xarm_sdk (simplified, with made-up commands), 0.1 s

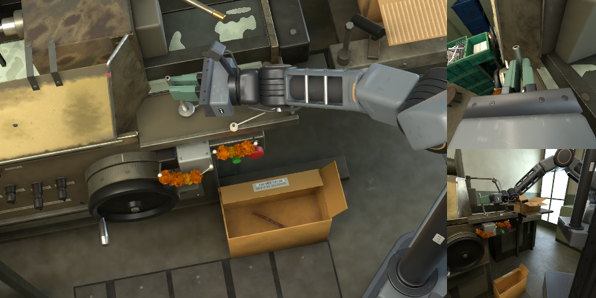R -21 693 970, -49 86 -17, 87 50 0, 9. Camera -461 198 2188, 29 27 -92, 57 -82 -6
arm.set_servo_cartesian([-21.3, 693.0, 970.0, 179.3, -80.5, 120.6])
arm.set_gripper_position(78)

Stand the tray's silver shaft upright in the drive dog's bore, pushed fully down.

arm.set_servo_cartesian([-18.0, 688.4, 968.6, 178.2, -83.7, 121.5])
arm.set_gripper_position(0)
